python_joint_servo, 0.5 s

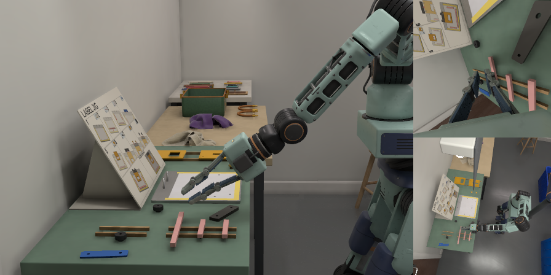R joints -83 60 -44 111 49 -15 -74, 561 332 80, 82 1 -57, -57 -1 -82, 17. Torso joints 417. Base. Camera 424 1607 514, 8 -97 -23, -100 -7 -2
arm.servo_j([-1.448, 1.053, -0.770, 1.940, 0.848, -0.266, -1.298])
arm.gripper.move(0.017)
torso.move(0.417)
base.move(0.000, 0.000, 0.000)

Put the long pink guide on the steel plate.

arm.servo_j([-1.226, 0.924, -0.598, 2.035, 0.301, -0.507, -1.365])
